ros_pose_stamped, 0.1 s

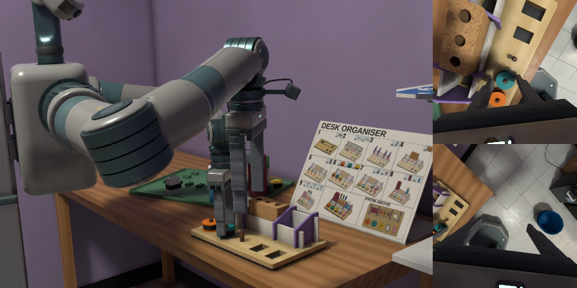R 349 -481 971, 0 0 -100, -63 -78 0, 128. L 456 -94 764, 0 0 -100, -68 -74 0, 65. Base. Camera -61 -1362 1269, 36 91 -20, 93 -37 -4
right_pose: {position: {x: 0.3489, y: -0.4811, z: 0.9713}, orientation: {x: -0.943, y: 0.333, z: -0.002, w: 0.000}}
right_gripper: {position: 0.1280}
left_pose: {position: {x: 0.4556, y: -0.0936, z: 0.7643}, orientation: {x: 0.932, y: -0.362, z: 0.000, w: 0.001}}
left_gripper: {position: 0.0645}
base: {forward: 0.0000, left: 0.0000, turn_left: 0.000}

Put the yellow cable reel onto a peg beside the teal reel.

right_pose: {position: {x: 0.3487, y: -0.4813, z: 0.9713}, orientation: {x: -0.943, y: 0.333, z: -0.002, w: 0.000}}
left_pose: {position: {x: 0.4628, y: -0.0741, z: 0.8123}, orientation: {x: 0.932, y: -0.362, z: -0.001, w: 0.001}}
base: {forward: 0.0001, left: -0.0001, turn_left: 0.000}
